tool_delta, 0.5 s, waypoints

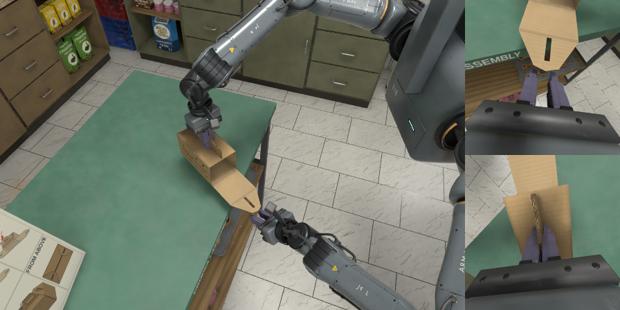R -88 761 685, 9 99 -11, -78 0 -62, 8. L 59 895 505, -51 57 64, 78 0 63, 22. Base. Camera 919, -1 77 64, 100 2 0

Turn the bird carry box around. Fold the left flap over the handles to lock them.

R493500549500500500492 L558500498500504500500 B500500500
